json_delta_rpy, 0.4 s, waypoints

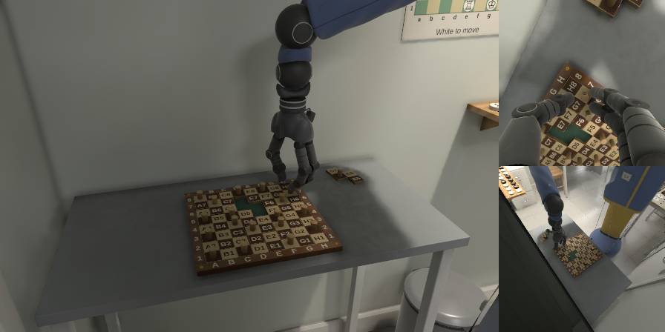R 745 -242 54, 1 1 -100, -98 -18 -1, 26, tips 0 -25 177, 15 23 178, -15 24 178. Camera 96 300 514, 75 -49 -45, -56 -83 -2

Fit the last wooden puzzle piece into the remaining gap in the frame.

{"arm": {"position": {"x": -5.1, "y": -151.1, "z": 15.7}, "rotation": {"roll": -0.1, "pitch": 0.1, "yaw": -2.9}, "grip": 0.18, "thumb": {"thumb_x": 0.0, "thumb_y": -0.7, "thumb_z": -0.1}, "index": {"index_x": 0.0, "index_y": 1.0, "index_z": 0.0}, "middle": {"middle_x": 0.0, "middle_y": 1.2, "middle_z": 0.0}}}
